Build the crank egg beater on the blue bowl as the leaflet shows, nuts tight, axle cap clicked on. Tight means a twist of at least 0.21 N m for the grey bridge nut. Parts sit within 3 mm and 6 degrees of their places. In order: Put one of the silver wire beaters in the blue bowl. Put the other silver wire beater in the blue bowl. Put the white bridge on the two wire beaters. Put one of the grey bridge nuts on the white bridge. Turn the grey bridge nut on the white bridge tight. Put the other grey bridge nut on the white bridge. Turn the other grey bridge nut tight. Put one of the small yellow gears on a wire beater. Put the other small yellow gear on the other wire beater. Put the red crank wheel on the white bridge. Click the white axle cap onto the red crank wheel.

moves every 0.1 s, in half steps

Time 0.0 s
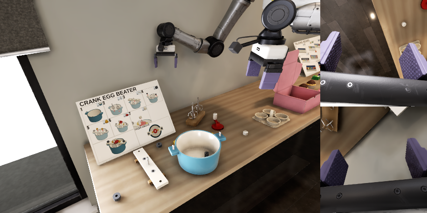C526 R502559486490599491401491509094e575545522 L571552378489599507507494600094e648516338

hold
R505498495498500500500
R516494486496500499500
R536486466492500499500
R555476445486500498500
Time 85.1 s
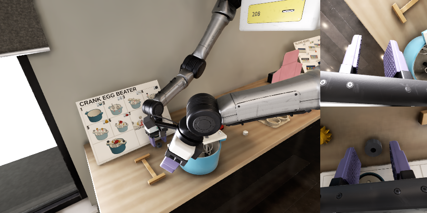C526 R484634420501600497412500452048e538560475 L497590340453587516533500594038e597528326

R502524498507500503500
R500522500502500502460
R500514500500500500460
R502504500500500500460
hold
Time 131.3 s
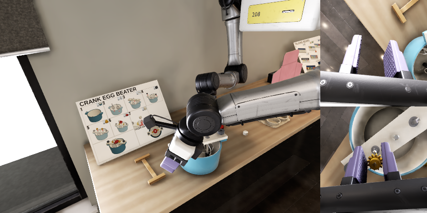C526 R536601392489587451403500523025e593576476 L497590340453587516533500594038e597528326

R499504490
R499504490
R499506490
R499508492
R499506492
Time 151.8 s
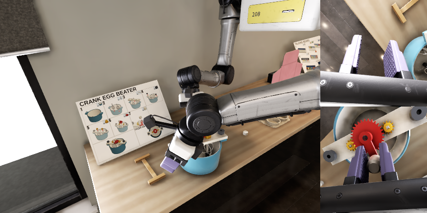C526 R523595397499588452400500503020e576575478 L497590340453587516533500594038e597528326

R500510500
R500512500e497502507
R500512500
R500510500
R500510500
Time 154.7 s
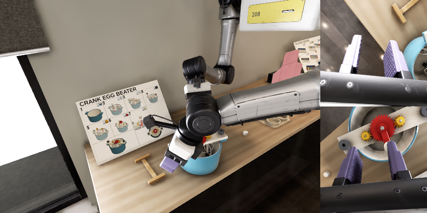C526 R533587401502588452400500495042e578576481 L496590340453586516533500594038e597528326

R602524546500482500500e566512565
R606536547500482498500e569508573
R604542547500480498500
R602546546498480500500
R602548546498480500500
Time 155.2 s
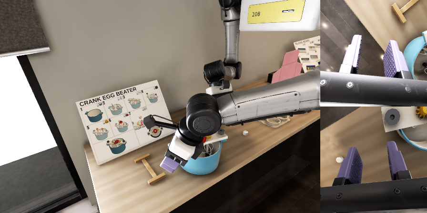C526 R560597413510587452402499478042e597577499 L497590340453587516533500594038e597528326

R602550546500482498500e556486577
R597554544500482498500
R593562545500480500500
R587572542500480500500
R578580537500482498500
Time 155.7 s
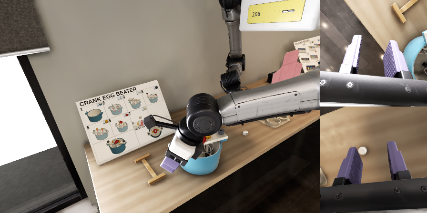C526 R585614424519587455408500461042e610573518 L497590341453587516533500594038e597528326

R561582528498484498500e507488535
R541578518498486500500e491496522
R520560509500488500500e487502506
R507538505500492500500
R502518502
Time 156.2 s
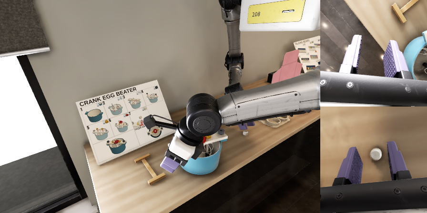C526 R593629428524587456412500452042e610571523 L497590340453587516533500594038e597528326

hold
R500500500
hold
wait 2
R501510496
R501518492
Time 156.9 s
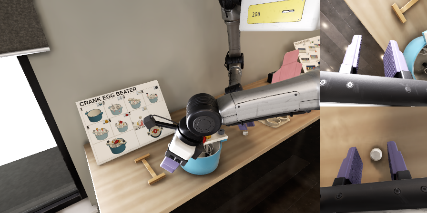C526 R593630428524587456412500452042e610572522 L497590341453587516533500594038e597528326

R503522490
R503520492
R501522496
R500520498
R500512500
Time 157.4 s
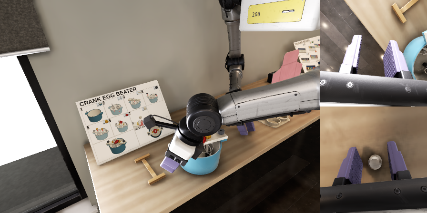C526 R593636426524587456412500452042e609572520 L497590340453587516533500594038e597528326

hold
hold
R500500500500500500460
R500500500500500500460
R500500500500500500460
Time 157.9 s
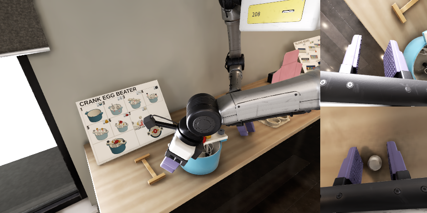C526 R594637426524587456412500452036e610572519 L497590340453587516533500594038e597528326

R500500500500500500460
hold
hold
hold
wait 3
R500486500
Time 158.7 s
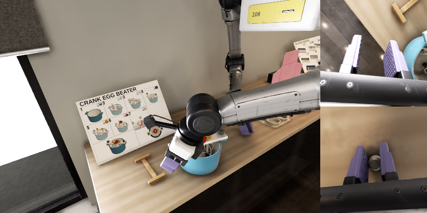C526 R594637426524587456412500452021e610572519 L497590340453587516533500594038e597528326

R498470498500504500500
R493442497500508500500e511496508
R485418492500512500500e513496504
R469402484500514500500e511500490
R454396474500516500500e502506473
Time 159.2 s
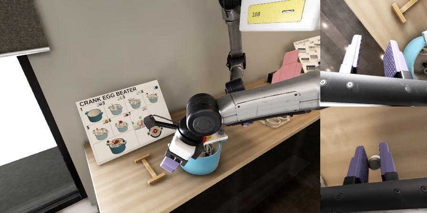C526 R590620424520587454409500459021e612572520 L497590341453587516533500594038e597528326

R436402463500518500500e487514453
R423414457500518500500e473520437
R412428452500518500500e461522427
R406436449500518500500e450520418
R401446446500516500500e441516416
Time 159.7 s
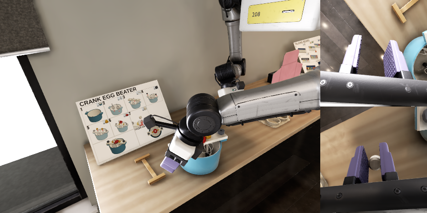C526 R570598413513587452403500475021e604576504 L497590340453587516533500594038e597528326

R399454444500516500500e437510414
R397460444500518500500e433504415
R397462444500518502500e432498419
R395466445500518502500e430492421
R397472446500518502500e431486427
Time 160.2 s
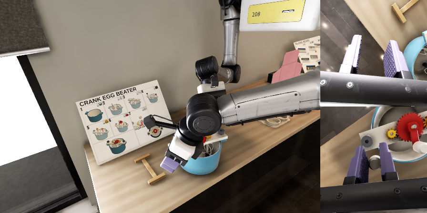C526 R542587399505587451401500490021e586577482 L497590340453587516533500594038e597528326

R410488453500516500500
R430506462500512500500
R456522478500508502500
R478526491500506502500
R496520499
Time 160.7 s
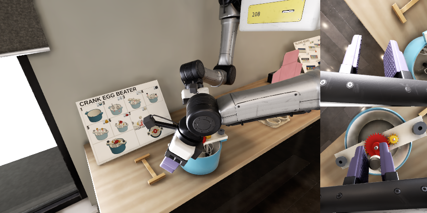C526 R526589390500587451400500500021e577574472 L497590340453587516533500594038e597528326

hold
hold
hold
hold
R500504500
R500508498
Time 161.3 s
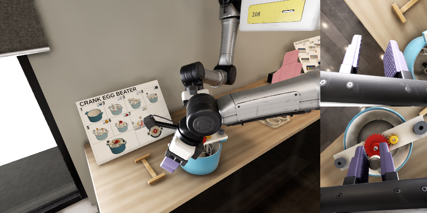C526 R526590390499587451400499501021e577574472 L497590340453587516533500594038e597528326

R499510496
R499508494
R499508494
R499510496
R501510496
